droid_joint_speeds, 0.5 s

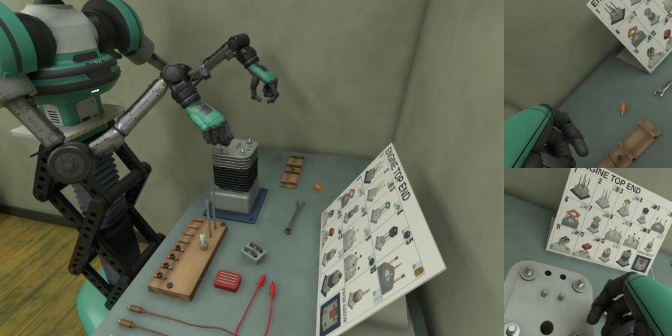R joints 23 0 -44 111 -14 -103 61, 436 28 227, 4 15 -99, 94 -33 -1, 9, tips 18 30 106, 18 64 108, 6 44 71, -10 40 62, -21 39 56. L joints 22 41 -5 109 44 -84 7, 502 305 273, 0 0 -100, -98 18 0, 10, tips 18 -29 106, 17 -64 108, 6 -43 74, -10 -40 66, -22 -39 59. Torso joints 387. Base. Camera 747 -676 582, -25 83 -49, 96 28 -1

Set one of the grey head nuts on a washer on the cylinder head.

[-0.31, 0.54, 0.11, 0.39, 0.18, 0.17, 0.00, 0.91, 0.000, 0.000, 0.000, 0.000, 0.000, 0.000, 0.000, 0.000, 0.000, 0.000, 0.000, 0.005, -0.001, -0.001, 0.002, 0.00, 0.00, 0.00, 0.00, 0.00, 0.00, 0.00, 0.90, 0.000, 0.000, 0.000, 0.000, 0.000, 0.000, 0.000, 0.000, 0.000, 0.000, 0.000, 0.000, 0.000, 0.000, 0.000, 0.000, 0.000, 0.000, 0.000]
